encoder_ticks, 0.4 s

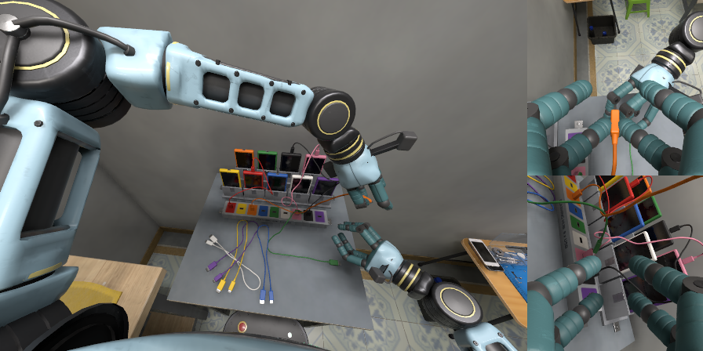R joints -53 41 15 137 111 -26 -47, 361 -182 153, 67 70 -23, 51 -22 83, 22, tips 19 -19 131, 19 19 131, -19 19 131, -19 -19 131. L joints 124 7 -109 97 140 -36 65, 370 -190 320, -5 -65 -76, -100 8 0, 38, tips 19 27 131, 19 -26 131, -19 -9 130, -19 9 130. Torso joints 741. Base. Camera 130 9 619, 66 8 -74, 13 -99 0
1444,2514,2224,3604,3306,1747,1510,22,19,-19,131,19,19,131,-19,19,131,-19,-19,131,3457,2123,811,3147,3636,1638,2789,38,19,27,131,19,-26,131,-19,-9,130,-19,9,130,741,0,0,2048

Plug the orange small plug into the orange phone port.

1582,2665,1792,3678,3402,2304,1645,21,19,-19,131,19,19,131,-19,19,131,-19,-19,131,3459,2125,810,3150,3635,1639,2791,38,19,27,131,19,-27,131,-19,10,120,-19,-10,120,741,0,0,2048
